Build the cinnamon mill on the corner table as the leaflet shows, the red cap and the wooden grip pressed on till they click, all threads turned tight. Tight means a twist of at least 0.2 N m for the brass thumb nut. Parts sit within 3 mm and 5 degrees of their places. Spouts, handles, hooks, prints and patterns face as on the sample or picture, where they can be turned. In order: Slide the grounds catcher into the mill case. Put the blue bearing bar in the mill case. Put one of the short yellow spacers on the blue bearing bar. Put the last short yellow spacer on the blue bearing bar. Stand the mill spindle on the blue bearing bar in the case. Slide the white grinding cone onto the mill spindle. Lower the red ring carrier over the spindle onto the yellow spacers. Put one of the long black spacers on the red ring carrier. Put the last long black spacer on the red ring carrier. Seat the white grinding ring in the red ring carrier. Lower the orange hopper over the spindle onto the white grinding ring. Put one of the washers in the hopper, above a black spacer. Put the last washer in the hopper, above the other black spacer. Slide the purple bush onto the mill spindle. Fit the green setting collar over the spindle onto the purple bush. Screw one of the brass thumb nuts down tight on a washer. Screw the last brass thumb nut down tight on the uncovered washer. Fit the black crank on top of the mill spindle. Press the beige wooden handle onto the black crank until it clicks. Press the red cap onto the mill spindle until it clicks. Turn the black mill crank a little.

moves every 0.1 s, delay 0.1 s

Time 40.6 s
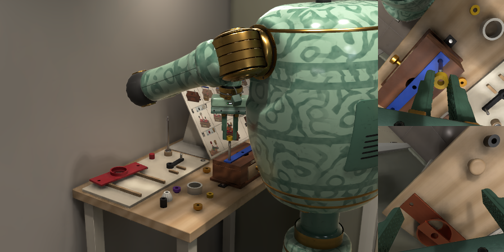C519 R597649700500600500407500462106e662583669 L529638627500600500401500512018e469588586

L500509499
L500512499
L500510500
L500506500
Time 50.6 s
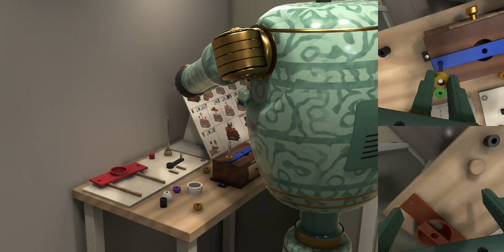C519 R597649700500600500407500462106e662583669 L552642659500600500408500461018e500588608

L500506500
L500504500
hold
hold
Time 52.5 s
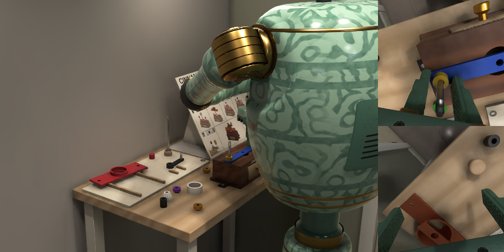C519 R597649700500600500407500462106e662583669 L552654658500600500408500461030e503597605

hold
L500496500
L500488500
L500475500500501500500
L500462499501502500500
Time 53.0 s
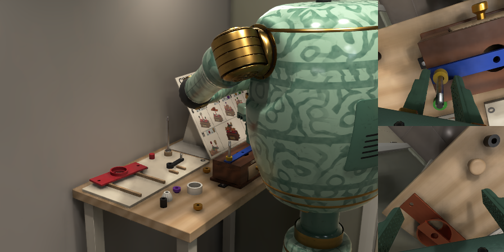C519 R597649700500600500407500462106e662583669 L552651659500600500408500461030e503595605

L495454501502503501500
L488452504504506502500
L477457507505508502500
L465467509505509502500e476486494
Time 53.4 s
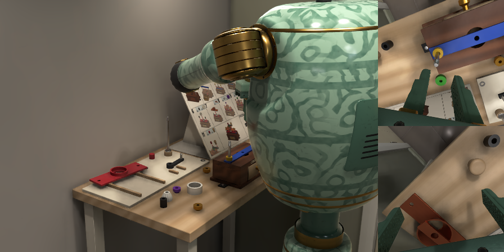C519 R597649700500600500407500462106e662583669 L549631660498600505405500468030e497585608

L456479512505509502500e475496489
L451489513506509502500e475503485
L449496514506509501500
L450502513506508501500
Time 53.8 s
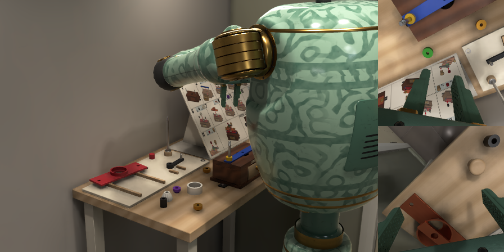C519 R597649700500600500407500462106e662583669 L529623666498599514402500481030e486582604

L451505513506508502500
L450506513506509502500
L450506514506509501500
L451507513506509500500
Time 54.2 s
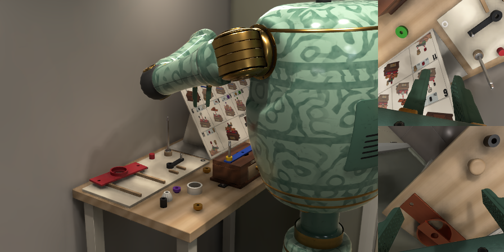C519 R597649700500600500407500462106e662583669 L506625672499597523400500495030e477586596

L452508513507509500500
L454510513507508501500
L463510510505507501500
L476510506504505500500
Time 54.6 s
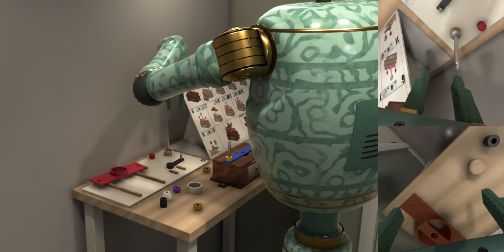C519 R597649700500600500407500462106e662583669 L486629678502595531400500508030e473589590

L488507503
L496503501
hold
hold
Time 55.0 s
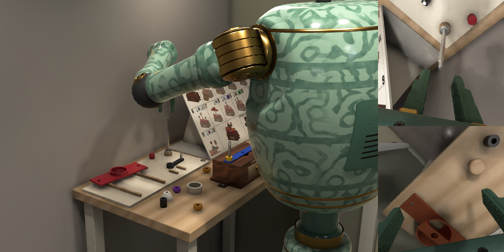C519 R597649700500600500407500462106e662583669 L481632679504594534401500511030e472590589

L501499500
hold
hold
L501499500
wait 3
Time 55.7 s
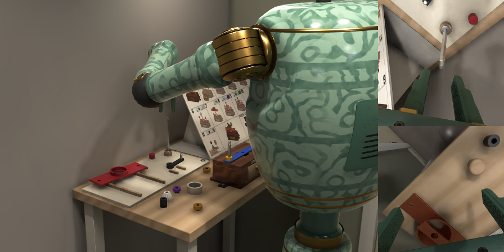C519 R597649700500600500407500462106e662583669 L481632680504594534401500511030e473590589

L501507499501503500500
L502517498501505501500
L501525498501505501500
L501528500
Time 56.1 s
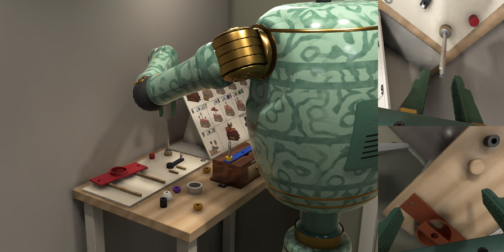C519 R597649700500600500407500462106e662583669 L482637679505594534401499516030e473592588

L500525500
L500519499500501500500
L500510499
L500502500
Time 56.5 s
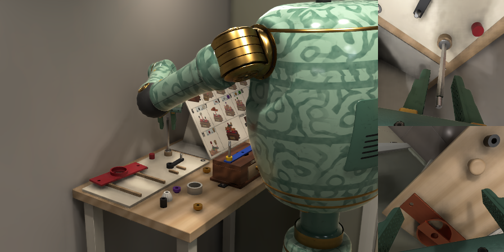C519 R597649700500600500407500462106e662583669 L482647679506594534402499518030e475596587

hold
hold
L500499499500500500470
hold
hold
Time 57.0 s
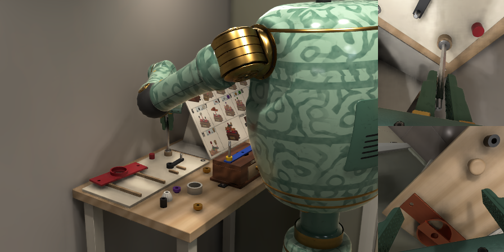C519 R597649700500600500407500462106e662583669 L482647679506594535402499518008e476596587

hold
L500500500
hold
L500495500
L500487500
L507478496501498500500
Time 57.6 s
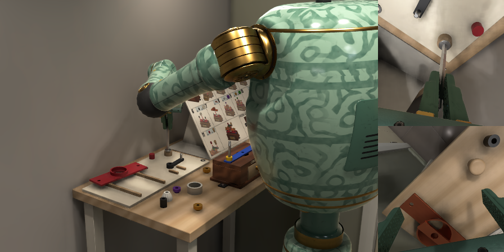C519 R597649700500600500407500462106e662583669 L482646679506594534402499518007e475596587

L518471489501496500500
L529472482499494500500
L539478477499493500500
L545484474499492500500
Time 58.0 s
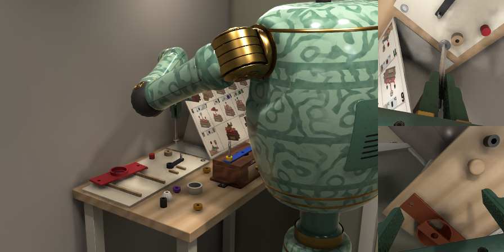C519 R597649700500600500407500462106e662583669 L491634674503593536401499511007e472594585

L546487472499491499500
L546489472499491499500
L546490472499492499500
L546489473499492500500
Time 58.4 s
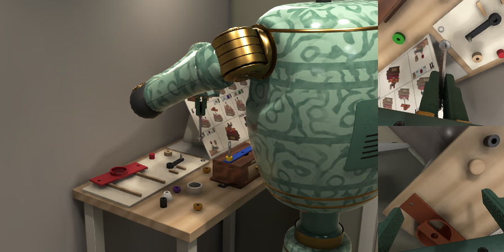C519 R597649700500600500407500462106e662583669 L511629661498594535400499497007e471595584

L547490473499491500500
L547491473499491499500
L546493472499492499500e515492521
L538497476499493499500e516494519
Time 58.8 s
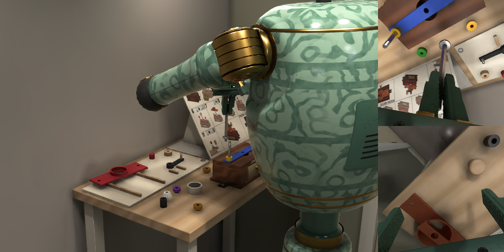C519 R597649700500600500407500462106e662583669 L531624650494594535401499484007e475592590

L527502484499495500500
L515504491499497500500
hold
hold
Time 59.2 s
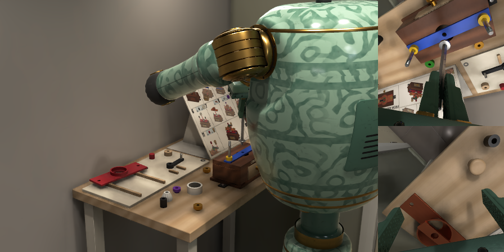C519 R597649700500600500407500462106e662583669 L541625644491594533403499477007e480590596

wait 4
L500500499
hold
hold
hold
L502505501
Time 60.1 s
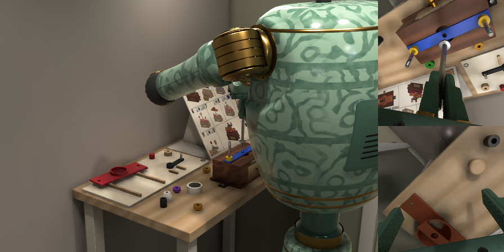C519 R597649700500600500407500462106e662583669 L541625643492594533403499477007e480590596

L503510501
L502511501
L500510500
L500508499
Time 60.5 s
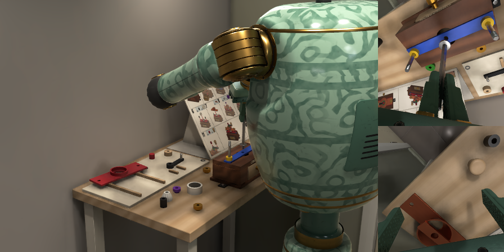C519 R597649700500600500407500462106e662583669 L541629644492594533403499477007e482593595

L500506499
L500505499
L500504500
L500502500
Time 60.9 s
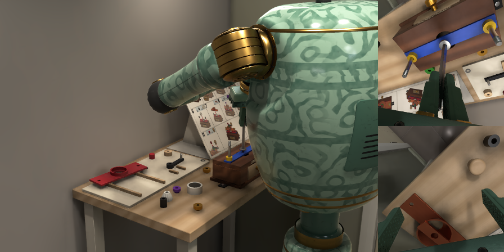C519 R597649700500600500407500462106e662583669 L541632644492594533403499477007e482595594

hold
hold
L500503499
L500506499
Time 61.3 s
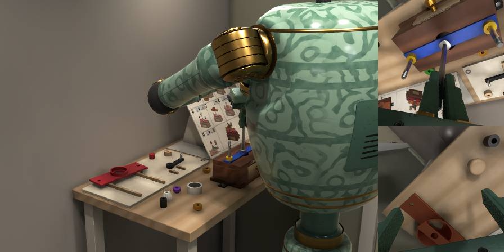C519 R597649700500600500407500462106e662583669 L541633644492594533403499477007e482596594

L500504500
hold
L500502500
hold
L500502500500500500540
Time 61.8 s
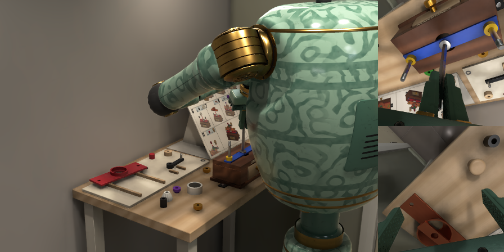C519 R597649700500600500407500462106e662583669 L541634644492594533403499477007e482597593

L500502500500500500540
L500502500500500500535
hold
hold
